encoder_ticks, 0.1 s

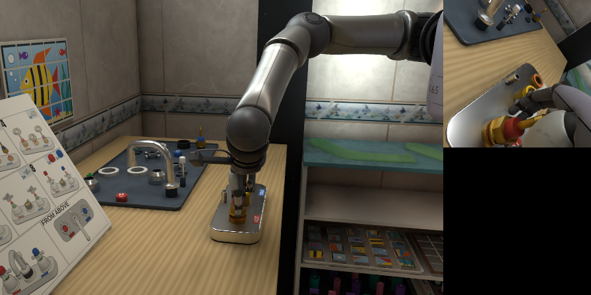R joints 94 -2 54 64 99 95 -18, 501 -11 59, 0 0 -100, -17 -99 0, 39, tips 13 14 104, 20 66 105, 5 66 105, -8 35 50. Torso joints 825. Base. Camera 622 707 396, -12 -95 -29, -99 12 1
3123,2020,2663,2781,3180,3129,1846,39,13,14,104,20,66,105,5,66,105,-8,35,50,825,0,0,2048

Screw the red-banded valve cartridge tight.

3213,2082,2613,3049,2982,2967,1660,42,13,12,104,20,67,105,6,66,105,-8,34,54,825,0,0,2048
